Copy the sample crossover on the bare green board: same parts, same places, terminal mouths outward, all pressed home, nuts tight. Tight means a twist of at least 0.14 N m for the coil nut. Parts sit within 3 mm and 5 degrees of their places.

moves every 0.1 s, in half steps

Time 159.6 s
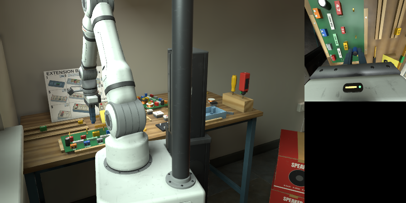C519 R429618535500600500456500590017e457488482

R601502468
R591510469
R578520473
R550532484
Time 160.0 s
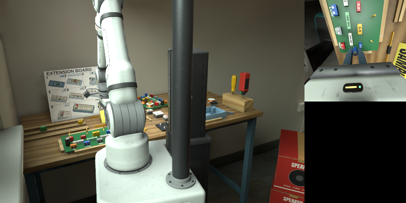C519 R448621528500600500456500590017e465485479

R525538492
R508532498
R504522499
R502510499
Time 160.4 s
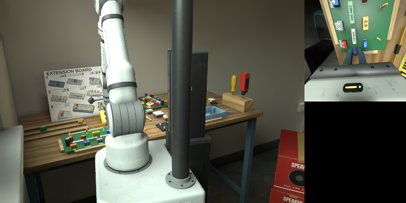C519 R452627527500600500456500590017e465487483

R500506500
hold
hold
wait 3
R501502502
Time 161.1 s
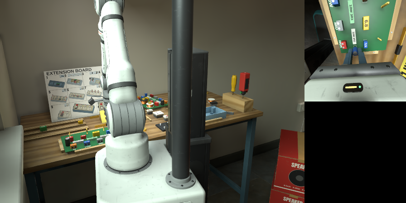C519 R452628527500600500456500590017e465488484

R503504503
R505508503
R502510499
R499512498
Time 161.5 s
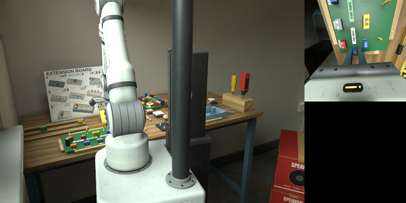C519 R452629528500600500457500590017e465489486

R500512500
R500512500
R500514500
R500518500
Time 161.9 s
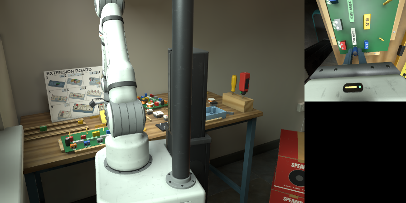C519 R452631527500600500456500590017e464489487

hold
R500506500
R500500500
hold
hold
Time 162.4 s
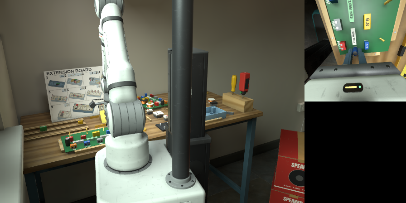C519 R452632527500600500456500590017e464490488

hold
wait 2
R500500500500498500510
hold
R500500500500500500500
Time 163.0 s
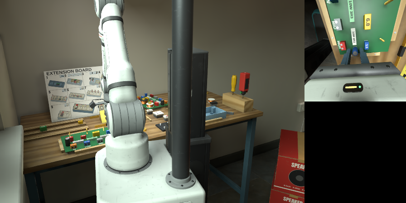C519 R452632527500600500456500590027e464490488

hold
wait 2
R500496500
R500486500e500486500
R500468500e501468502
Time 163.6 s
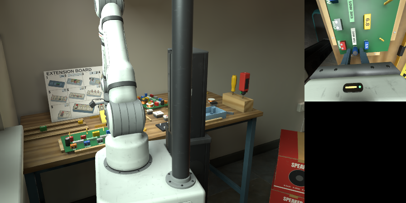C519 R452631527500600500456500590027e464489487

R498454501e500454500
R500446500e502450493
R500448500e502452493
R500454500e501456497
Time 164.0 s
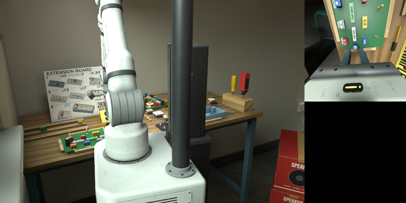C519 R452620527500600500456500590027e465479486

R500460500e501458502
R500462500e499460504
R500472500e495466512
Re497482511
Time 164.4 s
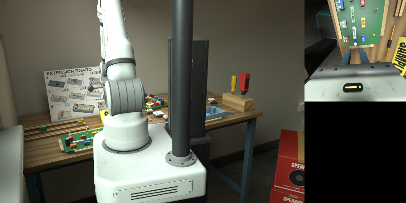C519 R452612527500600500456500590027e464471487

R500498500
hold
hold
hold
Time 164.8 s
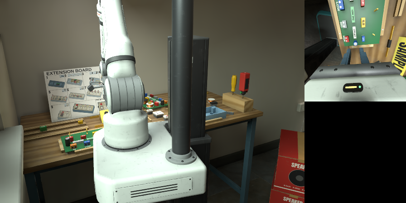C519 R452612527500600500456500590027e464470488

hold
B497500498
B492500495
B486500491
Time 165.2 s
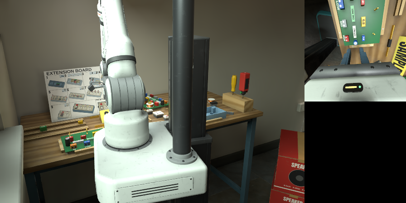C519 R454612528501600500456500590027e465470488

B481500486
B476500480
B471501476
B466501471
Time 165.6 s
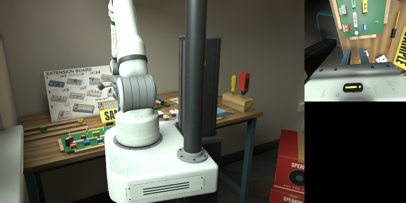C519 R465612531500600500459500591027e476470491

B461501468
B457502465
R503500501 B453502461
B450503459
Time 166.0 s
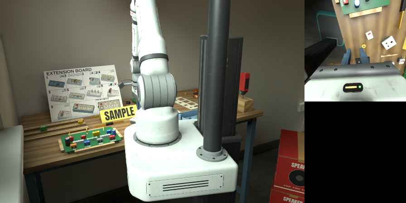C519 R488612536500600500465500594027e496470496

B448504457
B446504457
B444504458
B443505458
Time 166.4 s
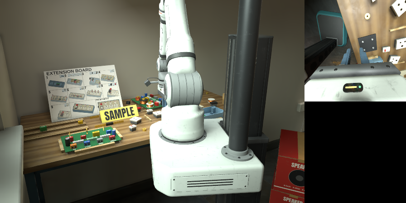C519 R519612541500600500474500597027e523470500

B443505459
B443505461
B444506464
B445506468
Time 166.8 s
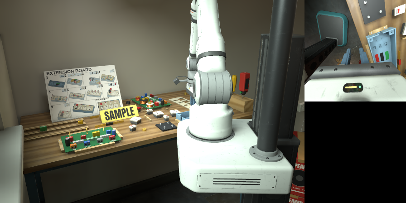C519 R554612544500600500485500599027e553470502

B448506471
B449506476
B451507482
R499498498 B454507482
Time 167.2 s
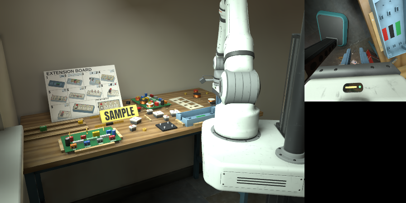C519 R584612542500600500494500600027e579470501

B458507483
R496500501 B461507487
B465507491
B471507494
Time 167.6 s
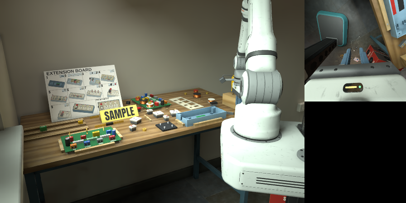C519 R605612540500600500501500600027e598470499

B476508498
B481508502
B487508505
B493508507
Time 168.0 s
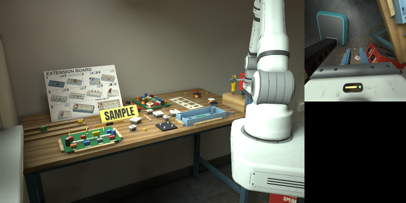C519 R615612538500600500504500600027e607470498

B497508504
B498508496
B499508483
B499508467
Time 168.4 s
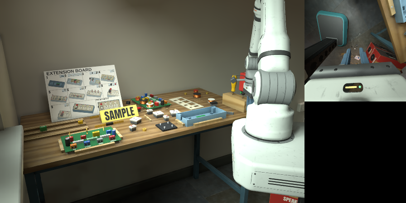C519 R616612538500600500504500600027e607470498

R500500500 B499508449
R502500499 B499508436
B500508423
R502500499 B500508411
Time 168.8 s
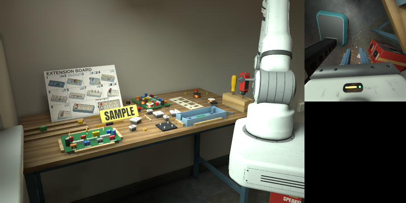C519 R627612537500600500515500599027e614470498

B500509400
B501510392
B502509386
R499502504 B502510383
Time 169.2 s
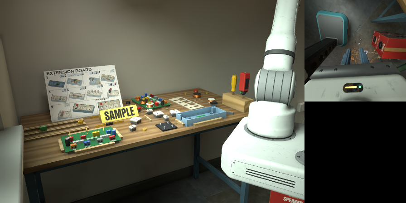C519 R647612533500600500536500593027e626470497

B500513385
B503511387
B505510385
B503516395
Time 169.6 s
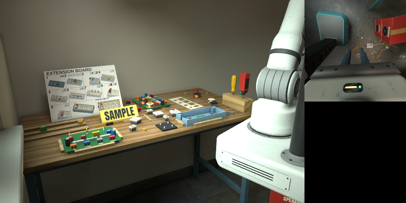C519 R669612522500600499558501581027e640470492

B504516403
B506512408
B503517418
B500520435
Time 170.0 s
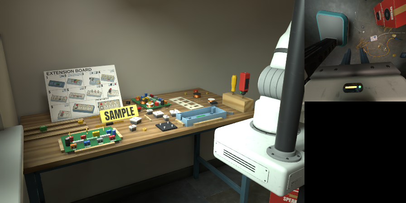C519 R685613508500600499575501566027e650470485

B502515453
R502504512 B503516460
B503518473
B504518479
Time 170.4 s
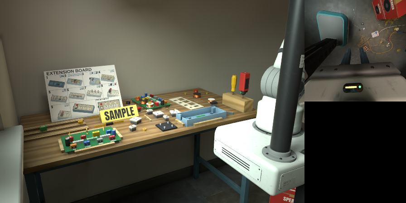C519 R690612500500600500580500560027e653470481

B506518484
B511518486
B518518487
B526517485
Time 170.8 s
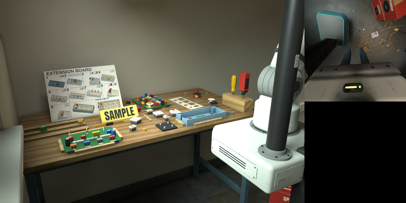C519 R688612504500600500580500560027e651470486

B533517484
B540516482
B545515482
R501500502 B550514482
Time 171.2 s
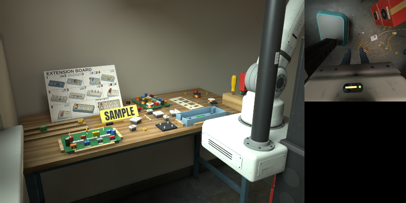C519 R681612519500600500580500560027e644470501

B554513482
R499500503 B556513482
B557512482
R500500500 B557511482
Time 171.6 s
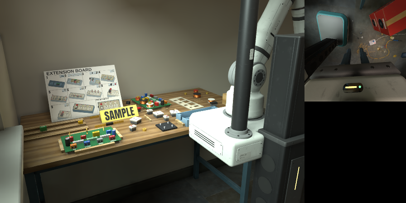C519 R671612541500600500580500560027e635470522

B556510482
B553510482
B549509482
B543508482
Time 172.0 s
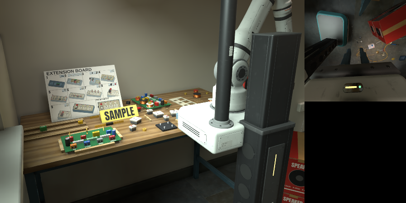C519 R662612561500600499580500560027e626470542

B537508482
B530508482
B522508482
B514507482
